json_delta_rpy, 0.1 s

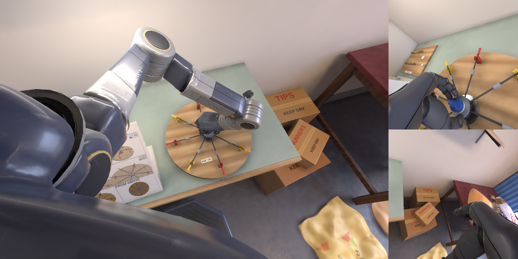R 363 -402 1252, 0 0 -100, 100 0 0, 96, tips 15 -12 123, 21 106 124, 4 106 125, -13 107 122, -28 104 102. L 430 118 855, 0 0 -100, -2 -100 0, 36, tips 15 -21 124, 23 -72 126, 6 -73 125, -10 -41 66, -22 -39 60. Base. Head 25 62. Camera 92 25 1505, 42 20 -88, 42 -91 0

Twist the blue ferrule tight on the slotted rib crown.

{}
